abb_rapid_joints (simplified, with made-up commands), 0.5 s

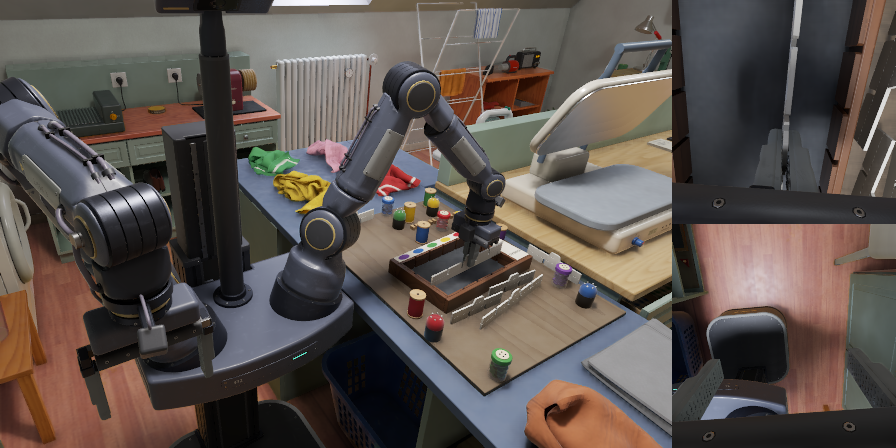R joints 6 1 17 97 -20 86 13, 371 -247 1136, 0 0 -100, 0 -100 0, 110. L joints 31 10 -44 108 1 44 19, 167 562 925, -1 2 -100, 100 7 0, 4. Torso joints 514. Base. Camera 813 -304 1598, -71 49 -50, 55 84 4
T_ROB_R: MoveAbsJ [5.7,1.1,16.5,97.4,-20.0,85.7,13.2], v10, fine, tool0;
T_ROB_R: g_MoveTo 110.0;
T_ROB_L: MoveAbsJ [31.2,9.8,-44.2,108.4,1.2,44.4,19.5], v10, fine, tool0;
T_ROB_L: g_MoveTo 3.6;
Set_torso [514.5];
Set_base [0.0,0.0,0.0];

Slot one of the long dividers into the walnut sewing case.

T_ROB_L: MoveAbsJ [34.6,13.8,-42.8,108.8,6.0,41.3,15.0], v50, fine, tool0;
T_ROB_L: g_MoveTo 0.0;
Set_base [0.1,-0.1,0.0];
